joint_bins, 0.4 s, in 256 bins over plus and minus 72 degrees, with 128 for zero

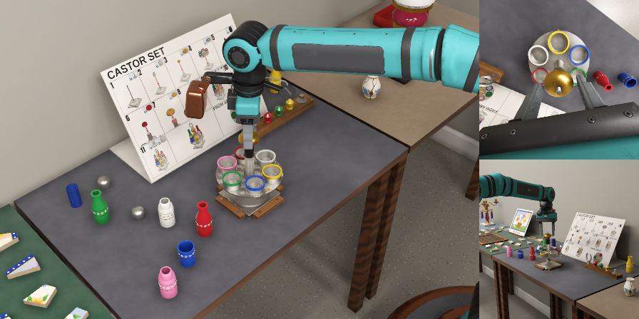R joints -38 3 98 0 79 -22, 552 387 194, 0 0 -100, -87 50 0, 57. Camera -358 830 1009, 68 -31 -66, -43 -90 -2

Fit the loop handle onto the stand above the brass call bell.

130 128 120 128 135 123 131
